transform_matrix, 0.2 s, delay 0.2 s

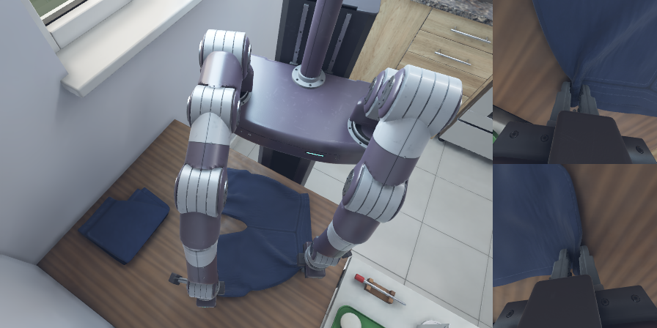R 486 -97 14, -3 -1 -100, 96 29 -4, 18. L 321 164 14, -3 -1 -100, -96 -29 3, 17. Base. Camera 561 14 957, -49 -14 -86, -32 95 3
right matrix: -0.289 0.957 -0.035 0.486 0.957 0.289 -0.014 -0.097 -0.003 -0.037 -0.999 0.014; gripper: 0.018
left matrix: 0.294 -0.955 -0.030 0.321 -0.956 -0.294 -0.011 0.164 0.002 0.031 -1.000 0.014; gripper: 0.017
base: 0.000 0.000 0.000

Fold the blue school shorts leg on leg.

right matrix: -0.290 0.956 -0.037 0.480 0.957 0.289 -0.014 -0.100 -0.003 -0.039 -0.999 0.010; gripper: 0.008
left matrix: 0.294 -0.955 -0.031 0.316 -0.956 -0.294 -0.010 0.162 0.001 0.033 -0.999 0.012; gripper: 0.008
